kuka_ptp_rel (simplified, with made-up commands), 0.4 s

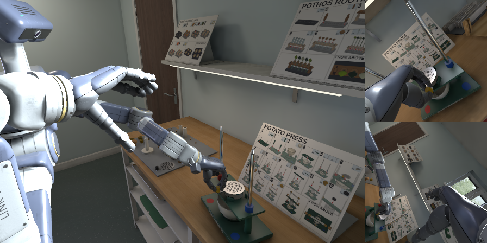R joints 81 70 -5 102 118 -102 -34, 321 -361 538, 67 23 -71, 36 73 58, 96, tips 15 -12 123, 21 106 124, 4 106 125, -13 107 122, -28 104 102. L joints -15 71 -79 60 23 -79 81, 575 -150 163, 15 -1 -99, -99 -4 -15, 7, tips 15 -35 123, 24 -57 125, 6 -57 125, -10 -43 56, -22 -42 51. Torso joints 708. Base. Camera 300 -756 675, 24 90 -37, 96 -28 -6

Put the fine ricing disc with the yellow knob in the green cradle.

R: PTP_REL {A1 0.00, A2 -0.09, A3 -0.02, A4 -0.06, A5 -0.03, A6 -0.05, A7 -0.11}
L: PTP_REL {A1 -0.56, A2 -0.35, A3 -0.24, A4 -1.40, A5 -0.20, A6 1.09, A7 0.17}
L: GRIP(0.0)
